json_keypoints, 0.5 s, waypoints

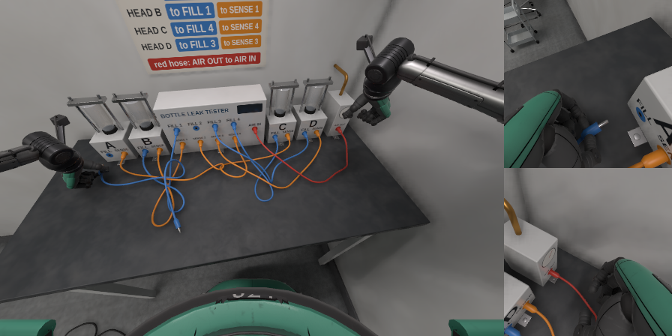R 576 -318 1021, 27 24 -93, 24 -95 -17, 13, tips 17 27 106, 17 67 107, 7 43 74, -10 41 66, -21 39 60. L 468 512 871, 41 -26 -87, 16 -92 35, 1, tips 20 -35 106, 18 -57 108, 7 -45 62, -10 -43 56, -23 -42 51. Base. Head 0 47. Camera 109 0 1350, 63 0 -78, 0 -100 0
{"right": {"points": [544.6, -346.6, 1133.0, 572.5, -302.3, 1023.8, 580.4, -333.8, 1018.0], "thumb": [17.2, 27.2, 106.1], "index": [17.3, 67.0, 107.3], "middle": [6.7, 43.4, 74.2], "ring": [-9.8, 40.5, 66.0], "little": [-21.4, 39.0, 59.7]}, "left": {"points": [417.9, 542.9, 975.5, 469.4, 502.4, 874.4, 465.9, 522.1, 867.0], "thumb": [19.6, -34.8, 105.5], "index": [18.4, -57.4, 107.6], "middle": [6.5, -44.9, 62.2], "ring": [-10.2, -43.1, 55.8], "little": [-22.6, -41.7, 50.7]}, "base": [0.0, 0.0, 0.000], "head": [0.001, 0.821]}

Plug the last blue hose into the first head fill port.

{"right": {"points": [544.7, -346.7, 1133.0, 572.5, -302.4, 1023.8, 580.5, -333.8, 1018.0], "index": [16.9, 67.2, 107.1], "middle": [6.7, 43.4, 74.4], "little": [-21.2, 39.1, 59.8]}, "left": {"points": [451.5, 550.3, 979.4, 491.9, 503.9, 875.9, 490.1, 522.5, 868.8], "thumb": [19.1, -43.9, 101.3], "index": [20.4, -47.6, 101.4], "middle": [6.5, -45.4, 61.8], "ring": [-10.3, -43.2, 55.9], "little": [-21.5, -42.0, 50.4]}, "base": [-0.1, -0.1, 0.000]}
